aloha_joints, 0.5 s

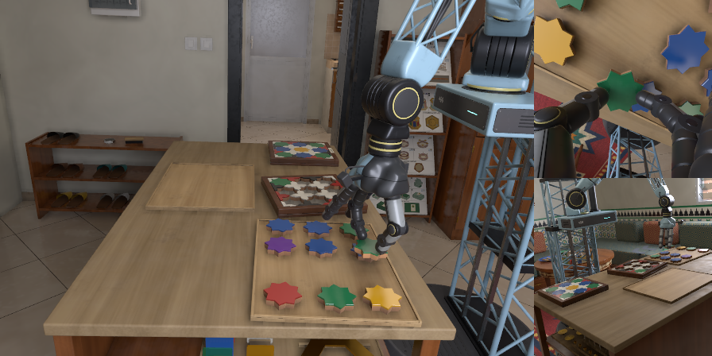R joints -61 45 -18 114 30 25 83, 464 431 77, 0 0 -100, 47 -88 0, 35, tips 0 -31 175, 30 114 166, 0 27 177, -30 109 169. Torso joints 586. Base. Camera 680 1173 466, 0 -94 -34, -100 -2 4
[-1.065, 0.787, -0.306, 1.992, 0.526, 0.438, 1.441, 0.23, 0.000, -0.031, 0.175, 0.030, 0.114, 0.166, 0.000, 0.027, 0.177, -0.030, 0.109, 0.169, 0.586, 0.000, 0.000, 0.000]

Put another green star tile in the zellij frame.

[-0.858, 0.701, -0.247, 2.176, 0.512, 0.323, 1.231, 0.13, 0.000, -0.015, 0.170, 0.030, 0.111, 0.168, 0.000, 0.002, 0.168, -0.030, 0.103, 0.172, 0.586, 0.000, 0.000, 0.000]
